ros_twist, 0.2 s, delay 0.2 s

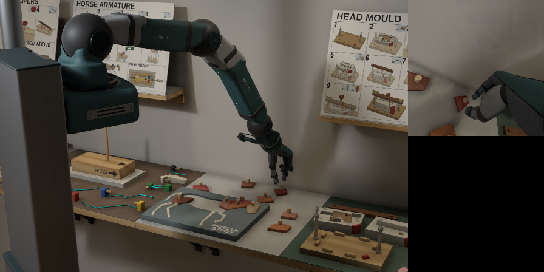R 720 110 61, -1 0 -100, 99 14 -1, 10, tips 15 29 124, 15 65 126, 7 44 74. Camera -473 -1338 820, 50 80 -31, 84 -54 -2

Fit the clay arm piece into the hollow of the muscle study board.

twist: {linear: {x: 0.004, y: 0.000, z: -0.013}, angular: {x: 0.00, y: 0.00, z: 0.00}}
gripper: {position: 0.010}
thumb: {thumb_x: 0.000, thumb_y: 0.000, thumb_z: 0.000}
index: {index_x: 0.000, index_y: 0.000, index_z: 0.000}
middle: {middle_x: 0.000, middle_y: 0.000, middle_z: 0.000}
